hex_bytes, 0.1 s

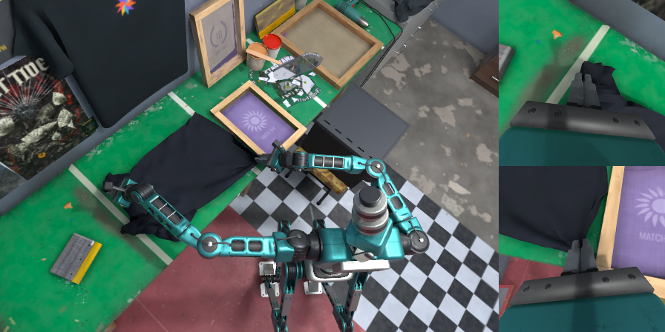R 214 1254 593, -68 67 30, 40 0 92, 6. L -370 1240 404, -70 68 21, 29 0 96, 5. Camera 1319, 12 91 40, 99 -14 0

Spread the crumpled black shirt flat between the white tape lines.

800800800800800800F2B8107928A58248C07F4F05
